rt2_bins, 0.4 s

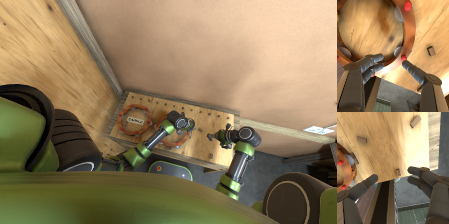R 347 -221 147, 0 0 -100, -18 -98 0, 60, tips 0 -39 138, 12 38 139, -12 38 138. L 385 -23 102, 0 0 -100, 41 -91 0, 40, tips 0 29 145, 12 -28 146, -12 -28 146. Base. Camera 92 15 941, 43 11 -90, 24 -97 0

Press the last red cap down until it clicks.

0 128 128 128 128 128 128 134 128 128 128 128 128 128 128 128 128 128 128 113 128 128 128 173 128 128 128 128 128 128 128 128 128 128 128 128
